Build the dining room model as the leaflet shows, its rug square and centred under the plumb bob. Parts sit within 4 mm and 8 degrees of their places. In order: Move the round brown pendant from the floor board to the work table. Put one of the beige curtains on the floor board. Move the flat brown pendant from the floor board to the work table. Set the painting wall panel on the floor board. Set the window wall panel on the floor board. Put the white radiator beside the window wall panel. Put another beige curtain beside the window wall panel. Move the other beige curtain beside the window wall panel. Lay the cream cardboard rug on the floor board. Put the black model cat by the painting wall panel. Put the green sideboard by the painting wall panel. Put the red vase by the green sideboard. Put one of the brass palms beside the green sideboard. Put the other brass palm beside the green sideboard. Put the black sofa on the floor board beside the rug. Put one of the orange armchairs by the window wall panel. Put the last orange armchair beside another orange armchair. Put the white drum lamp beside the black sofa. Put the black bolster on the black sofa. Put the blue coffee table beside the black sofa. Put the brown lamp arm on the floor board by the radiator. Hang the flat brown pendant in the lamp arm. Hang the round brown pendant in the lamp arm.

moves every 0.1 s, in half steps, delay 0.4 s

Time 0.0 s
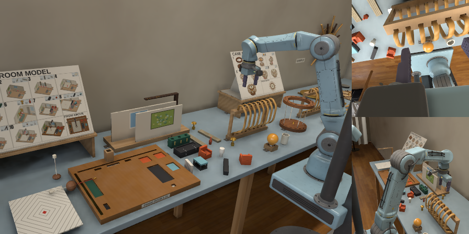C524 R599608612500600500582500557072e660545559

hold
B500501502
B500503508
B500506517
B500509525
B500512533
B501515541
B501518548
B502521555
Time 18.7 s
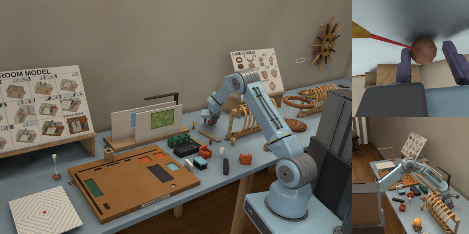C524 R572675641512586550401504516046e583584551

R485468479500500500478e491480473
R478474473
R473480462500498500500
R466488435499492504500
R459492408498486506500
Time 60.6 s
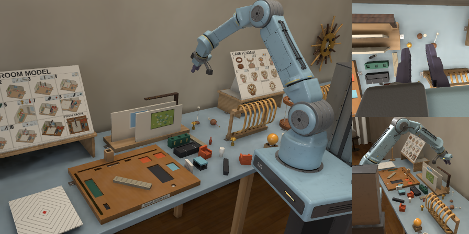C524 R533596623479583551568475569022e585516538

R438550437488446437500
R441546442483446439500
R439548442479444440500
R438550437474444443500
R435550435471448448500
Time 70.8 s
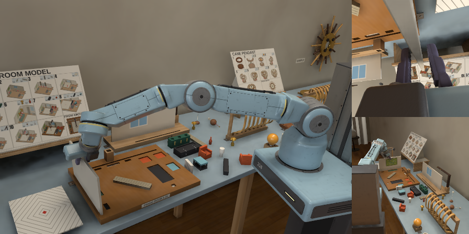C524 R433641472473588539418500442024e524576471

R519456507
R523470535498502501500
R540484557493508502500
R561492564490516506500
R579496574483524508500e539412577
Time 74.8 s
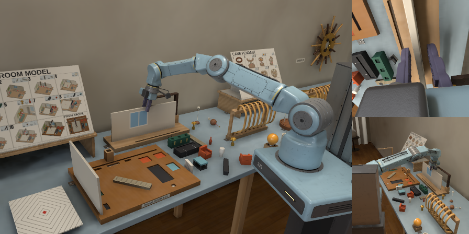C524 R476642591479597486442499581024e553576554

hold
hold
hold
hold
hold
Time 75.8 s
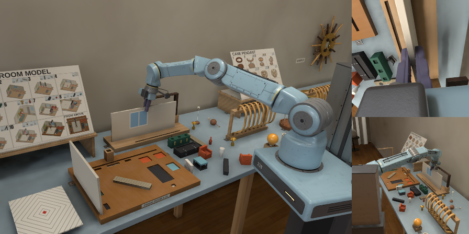C524 R475641591479597486442499581007e553577553

R499434487
R502432476
R506432462499500498500
R510450441
R513474421499500498500e534420491
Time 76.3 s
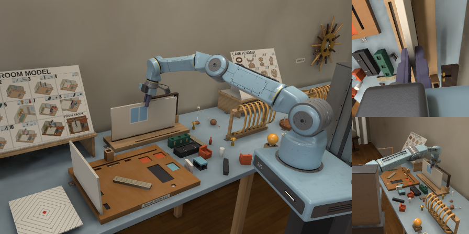C524 R475632590479597486442499581007e554569552

R516490405497500497500e531428486
R510494389
R494496378497500497500
R476498377495500496500
R454500386495500496500
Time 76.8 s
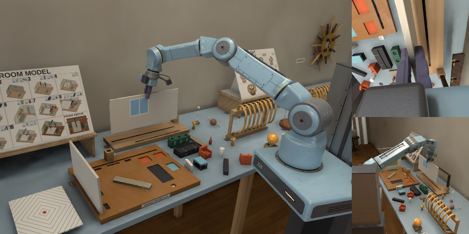C524 R478620572481597485442501582007e560549549

R436498400497500495500
R429500412497500497500
R429506420496498499500
R445524442
R466546464499500498500
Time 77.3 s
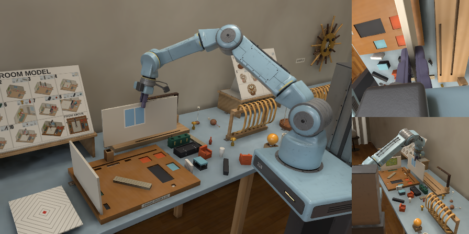C524 R470620541484597482443506582007e553543536

R479552486
R480544499
R479534502
R478530504
R484520504
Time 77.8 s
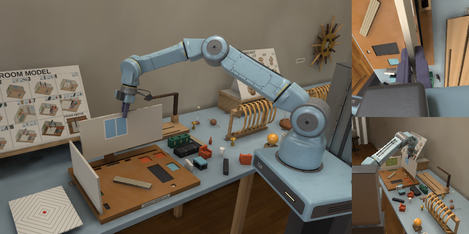C524 R456628527486597479442509581007e541555527

hold
R500498500
hold
hold
R500502500
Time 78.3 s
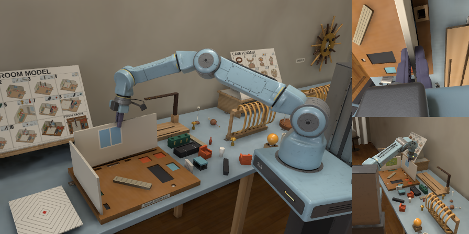C524 R452635528486597479442509581007e537564526

R501506502
R501508502
R500506500
R498504499
R497502503
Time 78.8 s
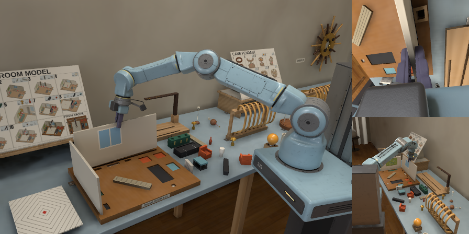C524 R452636528485597480442509581007e537564526

R497500503
R493500502
R494502500500502500500
R498504501499502502500
R502506501503500505500
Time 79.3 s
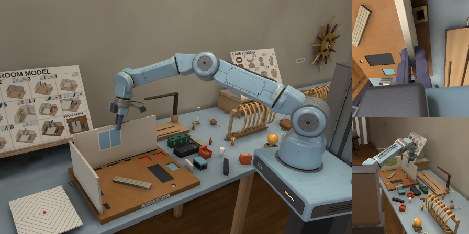C524 R451637529486597479442509581007e536566526

R505506497505500505500
R509504490508500508500
R514504485513500512500
R514506485512500509500e513464506
R508512494
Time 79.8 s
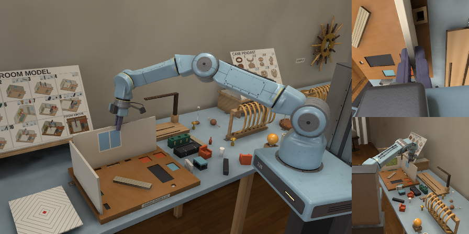C524 R452639528485597479442508581007e536565526

R502512499
hold
hold
R500500500
R500500500501500498510
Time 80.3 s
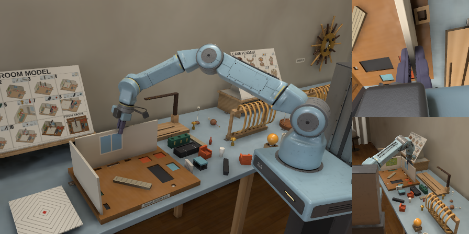C524 R454641526478597486442499582007e539559528

R500502500501500498505
hold
hold
R500500500500500500512
hold
hold
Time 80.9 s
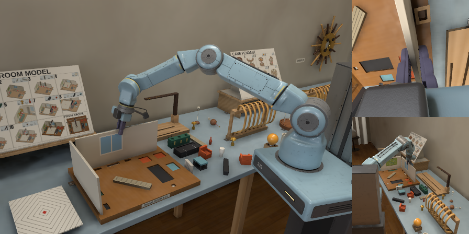C524 R454642526479597486442499582012e539559527

hold
hold
hold
R505492495
R512482493
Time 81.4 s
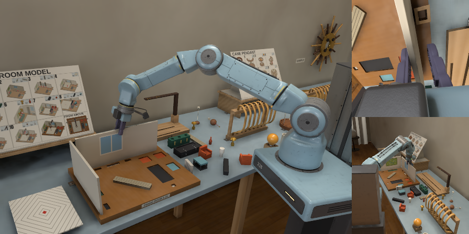C524 R454642526479597486442499582024e539560527

R518460497
R518444501500502500540
R518434503499510498500
R516436500498518493500
R521442499499528489500
R532452498497538487500
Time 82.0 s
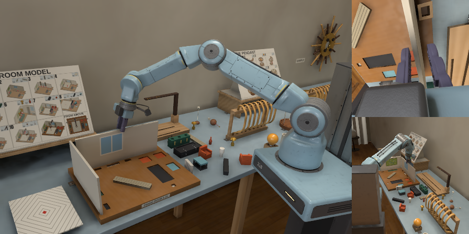C524 R458632525479597486443499582032e542552528

R550468499496546484500
R564484501497554481500
R575494500499568479500
R582498497502578478500
R583500498504582476500
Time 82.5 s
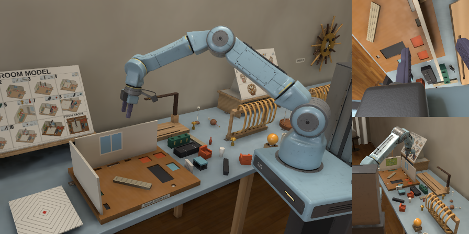C524 R465620525485598489470506595064e548539523

R581500499506582477500
R577502500508582479500e519464462
R575502500511584482500e517468461
R575504500515584483500e512472458
R571508499517582484500
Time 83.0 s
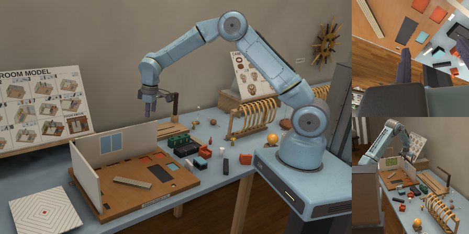C524 R489619525501600498547502588064e555525514

R568516500519580484500
R566528500521582485500
R558540499524580488500
R552552500528582489500
R539562500529580491500
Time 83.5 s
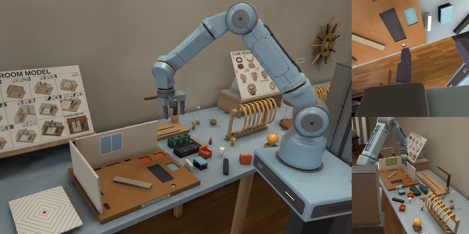C524 R508622525516599506594483528064e558518502

R529570502531580494500
R516578502535578495500
R508586500536576495500e434580455
R502594501536570497500e436592460
R503594503534564499500
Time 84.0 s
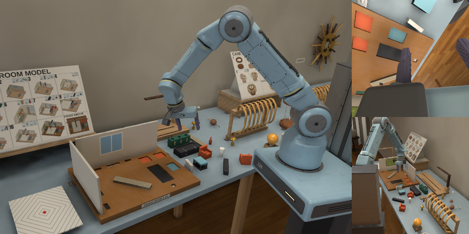C524 R519638525531594513584479450064e548525490

R510584503525544501500
R513566506515522500500
R509536505506508502500
R502512501
R500500500500500500500
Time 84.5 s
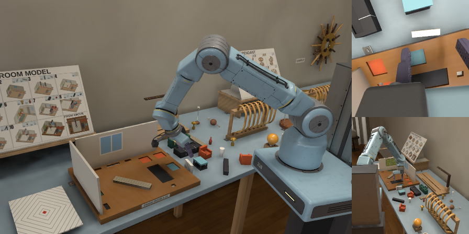C524 R521660525542589519546498411064e532549480

hold
hold
hold
hold
hold
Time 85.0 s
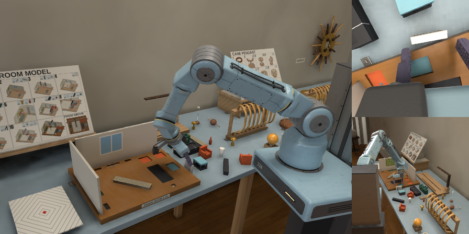C524 R522665526542588520543500410064e530553479

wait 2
R509520505
R518538509500498500500
R518538509
R513526506
R506514502
R503504497
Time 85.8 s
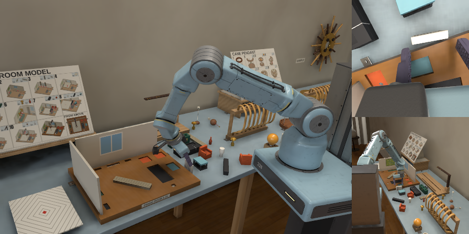C524 R524669527542588521543500410064e529555480

R501500496
hold
R500500500500500500460
R500500500500500500460
R500500500500500500460
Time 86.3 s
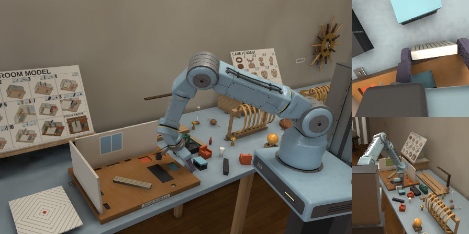C524 R525672527542588521544500410064e528558481

R500500500500500500490
R500500500500500500490
R500500500500500500490
hold
hold
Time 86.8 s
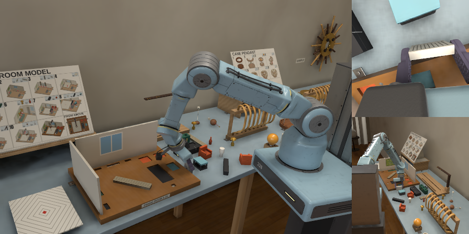C524 R525672527542588521544500410055e528558481

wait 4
R501482502
R502466507
R501464511498498501500
R501470513498494501500
R492464508498488501500
R480460499498482501500
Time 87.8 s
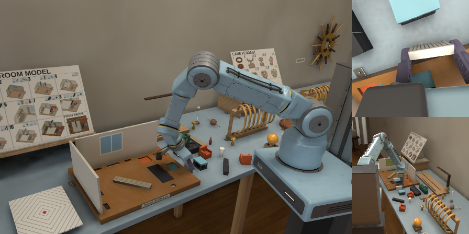C524 R526669528542588521544500410054e529555481

R455470492496472505500e512474495
R431484485494462507500e505488495
R406494480494448507500e499502489
R388500476496432507500e495510486
R382502476498424508500
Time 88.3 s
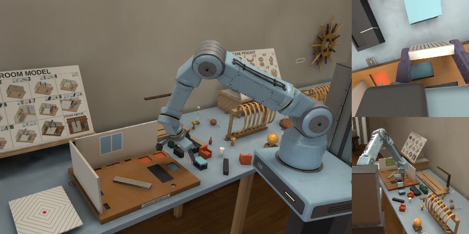C524 R521660528536590524556499417054e533547481

R384500477500420506500
R387500475505420504500
R387500475510420503500
R385500475514422502500
R382500476519424499500
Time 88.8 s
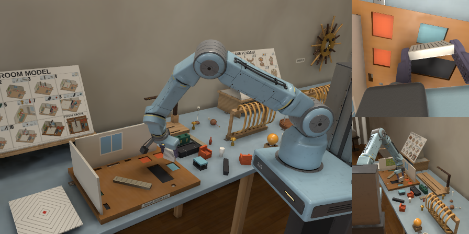C524 R492659523513592536594501466054e532550478

R382500476521430498500
R385500475521438498500
R410502480516456500500
R435506486512472501500
R460512495506486500500
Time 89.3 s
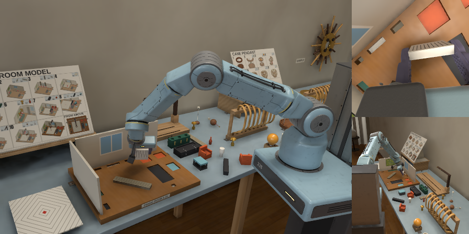C524 R461659516483586547594499535054e528561473

R475520501504492499500
R482524505
R484524504
R491516502
hold
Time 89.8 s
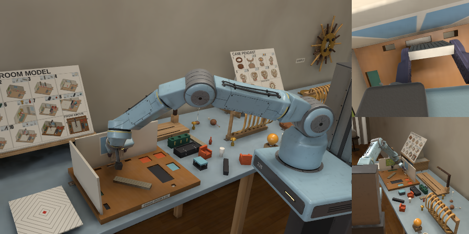C524 R445661513472582550582493557054e525573473

R500500500
hold
R500502500
R500506500498500499500
R500512500
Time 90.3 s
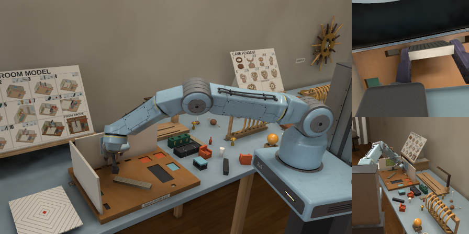C524 R442664513471581550582493557054e524578474

R500512500
R500508500
R499506498
R499504496496500499500
R499504498484500498500
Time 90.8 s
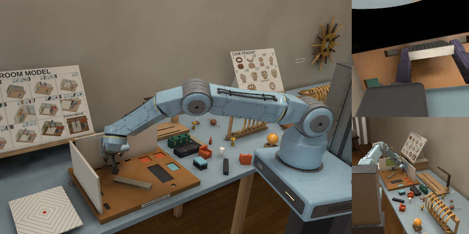C524 R442666513472582550582493557054e523579474

R499504504474500497500
R499508504480500499500
R499508502
R500506500
hold
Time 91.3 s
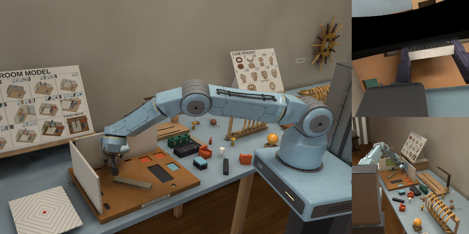C524 R442668514473587541582498558054e523578481

R500502500
hold
R500502500500500500510
hold
hold
hold
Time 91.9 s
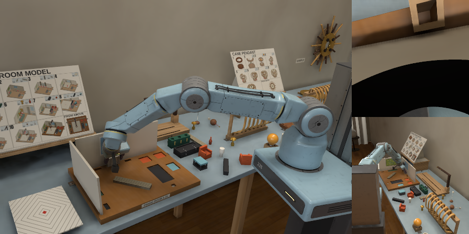C524 R442669514473588538581500558054e523579483

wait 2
R499494496
R500486492
R503476488
R509470488500500500472
R518466488
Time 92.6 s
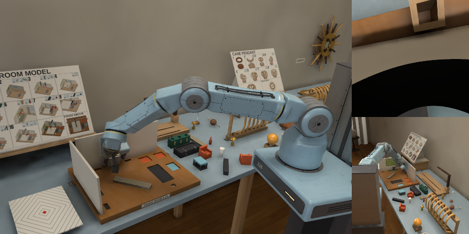C524 R442668513473588538581500558065e523578482

R524464490
R521454499499500498500e513446506
R522444510e516440517
R536450527497500497500e521434520
R555464540e525432523
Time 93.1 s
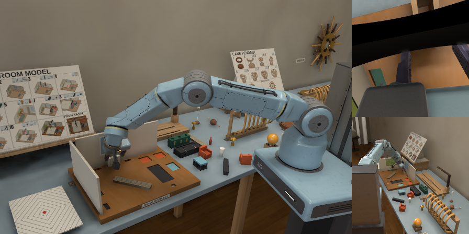C524 R446660510473588538581500558041e525568479

R579482559497500497500
R596496572495500496500
R602500574493500496500
R604500576493500494500
R606500577493500494500
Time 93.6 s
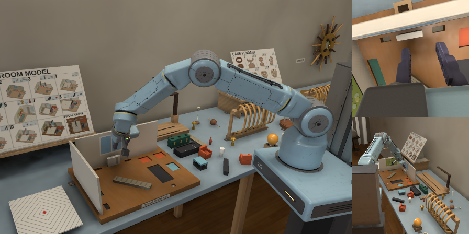C524 R456650517475590536581499558037e531551485

R606502577493500494500
R602500576493500494500
R604500576493500494500
R604500576493498494500
R604500576493498494500
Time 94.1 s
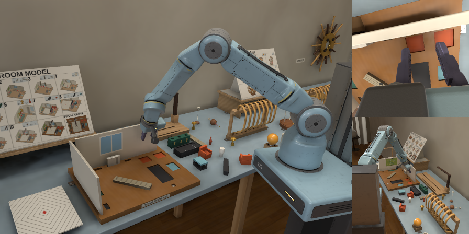C524 R487650539479593530581499559037e540537501

R606500577491500495500
R602500574493500496500
R600500573493500494500
R597504570493500494500
R583514562495500496500
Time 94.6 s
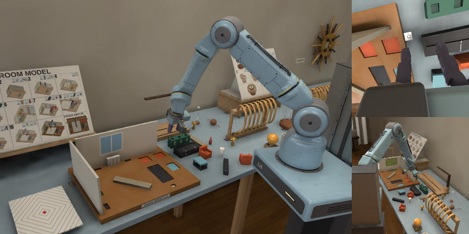C524 R515650560483596524581499559037e555530524

R564530547
R543558531497500497500
R527580522
R511586513
R498572506498500499500
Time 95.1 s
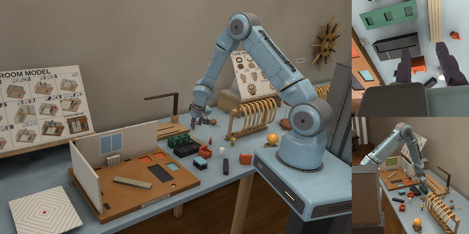C524 R539653577487597519580499559037e571530543

R498544501
hold
hold
hold
R499516504
